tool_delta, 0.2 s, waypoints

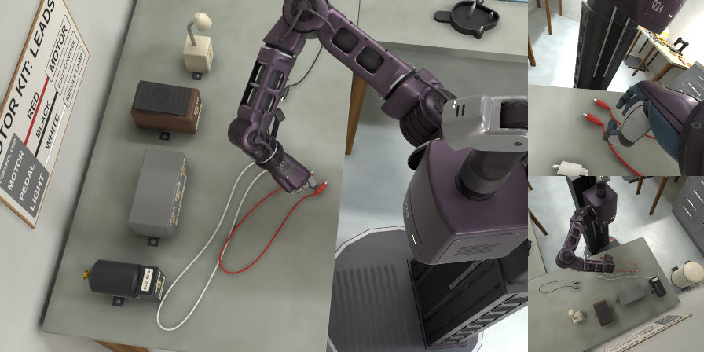R 50 1206 543, 17 97 19, 74 0 -67, 13, tips 14 21 91, 14 58 92, 5 37 62, -8 33 56, -18 33 50. Base. Camera 2079, -2 91 41, 100 3 0

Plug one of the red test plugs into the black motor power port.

R501502513500500500501t500500500i499500500m500500500r500500499l500500500
